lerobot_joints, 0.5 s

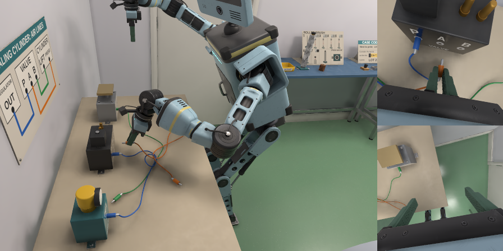R joints 145 28 -95 72 -68 107 -133, 550 -190 341, 0 -1 -100, 0 -100 1, 110. L joints 78 50 -49 105 53 -87 42, 579 308 61, 43 0 -90, 0 -100 0, 11. Torso joints 416. Base. Camera 536 1170 715, -18 -81 -56, -98 18 6
{"right_j1.pos": 145.4, "right_j2.pos": 27.7, "right_j3.pos": -94.7, "right_j4.pos": 72.2, "right_j5.pos": -67.8, "right_j6.pos": 107.1, "right_j7.pos": -133.5, "right_grip.pos": 100, "left_j1.pos": 78.3, "left_j2.pos": 50.4, "left_j3.pos": -48.6, "left_j4.pos": 105.3, "left_j5.pos": 53.1, "left_j6.pos": -86.8, "left_j7.pos": 41.9, "left_grip.pos": 10, "t1.pos": 416.3, "forward.pos": 0.0, "left.pos": 0.0, "turn_left.pos": 0.0}

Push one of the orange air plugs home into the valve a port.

{"right_j1.pos": 145.4, "right_j2.pos": 27.8, "right_j3.pos": -94.7, "right_j4.pos": 72.2, "right_j5.pos": -67.8, "right_j6.pos": 107.1, "right_j7.pos": -133.4, "right_grip.pos": 100, "left_j1.pos": 79.7, "left_j2.pos": 48.6, "left_j3.pos": -48.3, "left_j4.pos": 98.7, "left_j5.pos": 53.4, "left_j6.pos": -84.8, "left_j7.pos": 37.5, "left_grip.pos": 0, "t1.pos": 416.4, "forward.pos": 0.0, "left.pos": 0.0, "turn_left.pos": 0.0}
